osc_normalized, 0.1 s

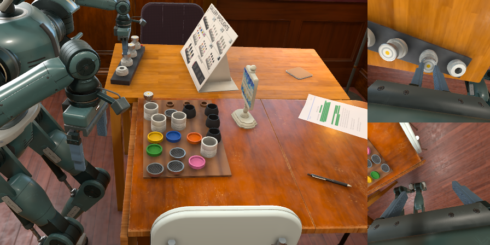R 399 -333 317, 1 0 -100, 0 -100 0, 110. L 149 601 99, 1 1 -100, 21 -98 -1, 23. Base. Camera 693 -911 838, -13 80 -58, 98 20 5

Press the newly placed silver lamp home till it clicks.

[0.000, 0.000, 0.000, 0.000, 0.000, 0.000, -1.00, 0.000, -0.006, 0.013, 0.000, 0.000, 0.000, 0.58, 0.000, 0.000, 0.000]
